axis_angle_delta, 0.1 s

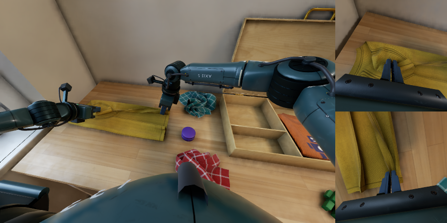R 504 88 761, 1 24 -97, 100 -4 0, 5. L 464 390 772, 76 -5 -65, -7 -100 0, 5. Base. Head 8 46. Camera 109 11 1174, 69 10 -72, 14 -99 0

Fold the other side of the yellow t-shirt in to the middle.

right position: -0.5 0.1 0.0; gripper: 1.9
left position: -0.2 0.0 0.0; gripper: 2.0
base: 0.0 0.0 0.0
head: 0.1 0.0
